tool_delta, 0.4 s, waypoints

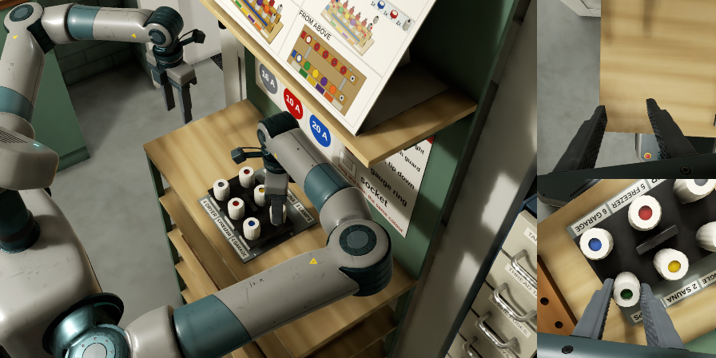R 14 1133 848, 0 100 0, 11 0 99, 37. L -237 1086 1129, 0 100 0, 71 0 -71, 56. Base. Camera 1202, -1 77 64, 100 1 0

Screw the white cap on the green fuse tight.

R501499501500500500510 L500500500 B500500500
